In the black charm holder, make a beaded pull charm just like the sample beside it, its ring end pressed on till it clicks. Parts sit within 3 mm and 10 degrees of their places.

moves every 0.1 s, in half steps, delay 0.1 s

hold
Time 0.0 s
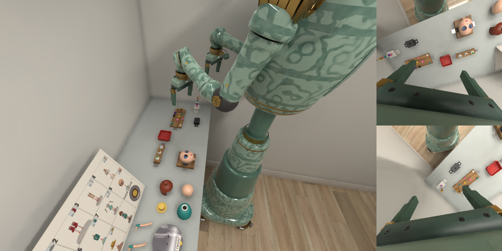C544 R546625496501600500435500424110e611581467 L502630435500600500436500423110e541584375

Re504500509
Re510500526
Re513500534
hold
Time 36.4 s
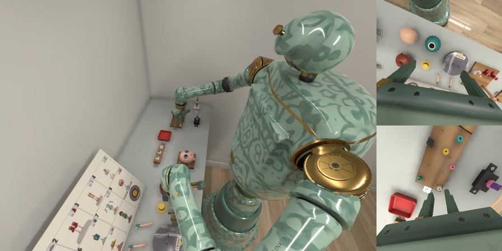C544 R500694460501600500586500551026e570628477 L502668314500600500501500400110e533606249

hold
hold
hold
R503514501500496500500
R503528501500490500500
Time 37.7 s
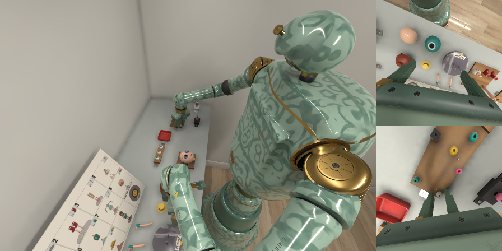C544 R501702460500600500580500560026e570632474 L502668314500600500501500400110e533606249

hold
hold
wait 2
R502484499
R502468499500502500500
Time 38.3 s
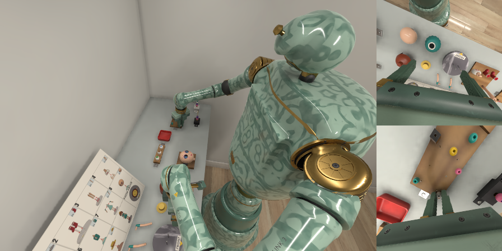C544 R501701460500600500580500560013e570632474 L502668314500600500501500400110e533606249

R505450502500514500500
R513434506500528500500
R525426510500534500500e522464534
R534428517499536498500
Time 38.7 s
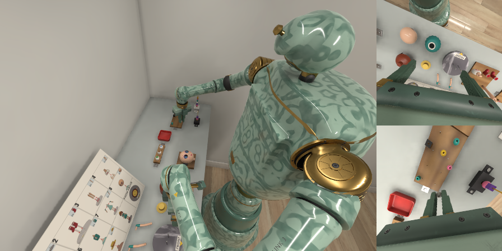C544 R503689461499600501588500548013e571627479 L502668314500600500501500400110e533606249

R545436523499536498500
R555444526497534499500
R565454531497534499500
R570464533499536498500e551406543
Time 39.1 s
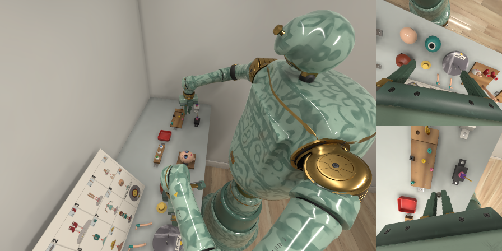C544 R513676466499600500597501524013e579614488 L502668314500600500501500400110e533606249

R566480528499536498500e553428527
R557492525499534498500e552468508
R545502521499534498500
R532508516502532499500
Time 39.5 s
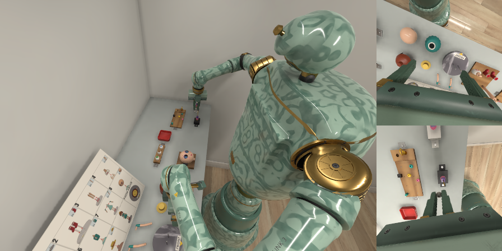C544 R525672472500600500600500498013e591600494 L502668314500600500501500400110e533606249

R516508509502520499500
R503506503
R500504500
hold
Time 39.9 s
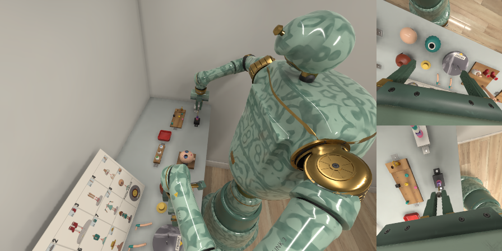C544 R528674474500600500599500486013e596601494 L502668314500600500501500400110e533606249

hold
hold
R500502500
R500508500
R500510500
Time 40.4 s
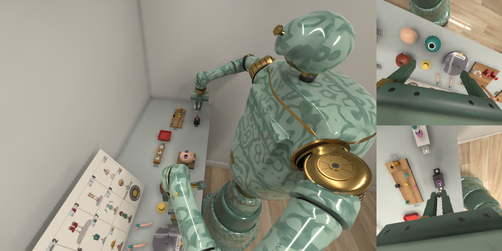C544 R528674474500600500599500486013e596602494 L502668314500600500501500400110e533606249

R500510500
R502510499
R502510499
R500510500
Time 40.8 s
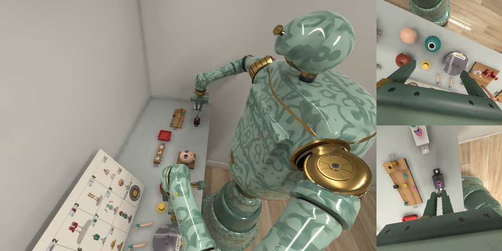C544 R529677473500600500599500486013e595602493 L502668314500600500501500400110e533606249

R500510500
R500508500
hold
hold
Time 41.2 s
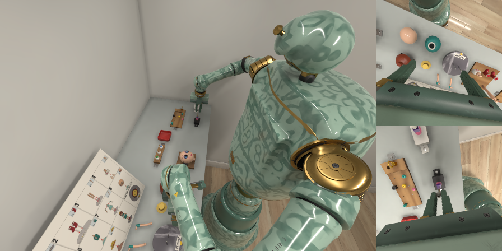C544 R528679474500600500599500486013e595604493 L502668314500600500501500400110e533606249

hold
R502522499
R502544499
R498546501
R498540501
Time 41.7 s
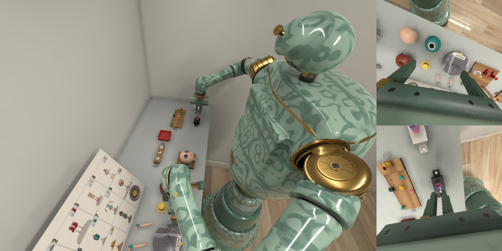C544 R529684474500600500599500486013e595606492 L502668314500600500501500400110e533606249

R500524500
R502510499500500500513
hold
hold
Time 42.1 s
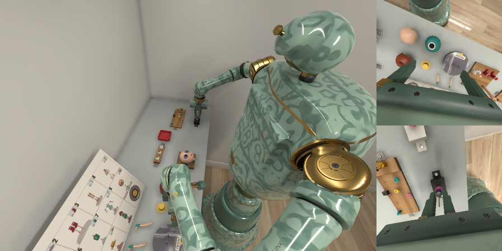C544 R529690474500600500599500486026e595611490 L502668314500600500501500400110e533606249

hold
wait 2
R500482500
R500464500e504478509
R503446501
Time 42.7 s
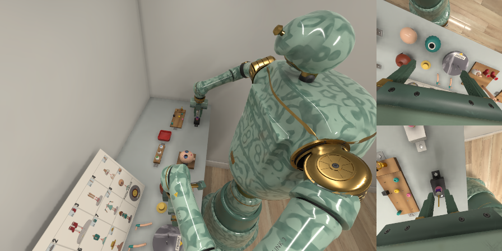C544 R528688474500600500599500486026e595609491 L502668314500600500501500400110e533606249

R496438500
R469448491
R441466486
R424486486e438536489
